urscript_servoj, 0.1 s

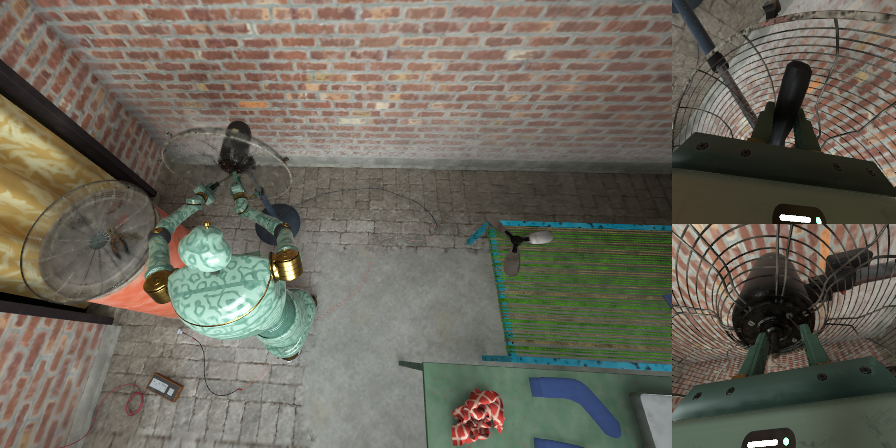R joints 50 -2 -63 57 -46 -53 21, 684 27 1007, 99 10 3, 4 -3 -100, 44. L joints 73 24 -104 47 13 -7 30, 728 209 883, 81 -27 -53, 59 43 68, 27. Torso joints 380. Base. Camera -298 -416 2359, 40 -3 -91, -17 -98 -4
servoj([0.8769, -0.0428, -1.0971, 0.9928, -0.7967, -0.9213, 0.3733]) # right
rq_move(152) # right
servoj([1.2691, 0.4225, -1.8150, 0.8200, 0.2294, -0.1218, 0.5323]) # left
rq_move(193) # left
set_torso([0.380])
set_base([0.000, 0.000, 0.0000])

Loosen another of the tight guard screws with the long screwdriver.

servoj([0.8761, -0.0415, -1.0969, 0.9952, -0.7967, -0.9218, 0.3731]) # right
servoj([1.2037, 0.3785, -1.7349, 0.7257, 0.2030, -0.0251, 0.5247]) # left
rq_move(254) # left
set_base([0.000, 0.000, 0.0001])
